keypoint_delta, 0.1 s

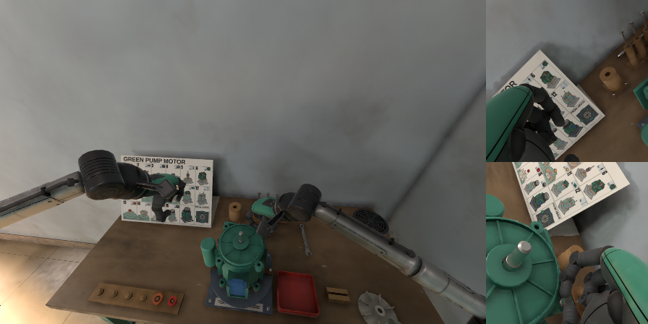R 54 481 336, 0 100 0, -62 0 78, 0, tips 12 38 106, 25 55 108, 7 45 71, -10 41 63, -21 40 57. L -186 374 325, 1 100 1, -26 1 -97, 21, tips 17 -22 106, 17 -72 107, 7 -43 74, -10 -40 66, -21 -39 60. Base. Camera 692, 0 57 82, 100 0 0

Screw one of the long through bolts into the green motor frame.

R500501499501500501501500501t507508495i496491495m500500500r500500499l500500500 L500500500499500495501500504i500500500m500499499r500500499l501500499 B500500500
